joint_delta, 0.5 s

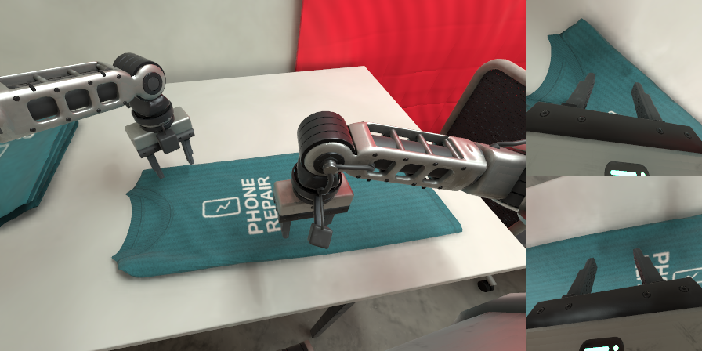R joints 47 46 -65 129 -117 102 80, 310 -156 856, 0 0 -100, 11 99 0, 60. L joints 85 13 -100 64 90 -77 -109, 534 63 858, 0 0 -100, 34 -94 0, 60. Torso joints 407. Base. Head -16 50. Camera 114 -21 1275, 62 -18 -77, -28 -96 0

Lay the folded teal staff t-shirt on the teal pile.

R505487497493499504497500 L507483486483515506492500 B500500482
